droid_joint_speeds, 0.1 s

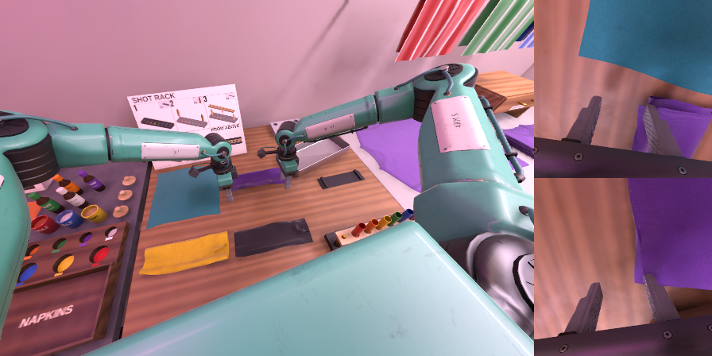R joints 100 45 -124 105 -81 66 -31, 526 -254 850, -15 2 -99, 98 -9 -15, 50. L joints 97 7 -119 87 -73 65 -23, 548 -28 849, -13 1 -99, 99 -8 -13, 50. Torso joints 631. Base. Camera 128 -28 1417, 60 -22 -77, -35 -94 0

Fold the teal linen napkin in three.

[0.11, 0.15, 0.07, 0.22, -0.05, -0.06, 0.07, 0.68, 0.11, 0.15, 0.05, 0.23, -0.03, -0.06, 0.07, 0.68, 0.001, 0.000, 0.000, 0.00]
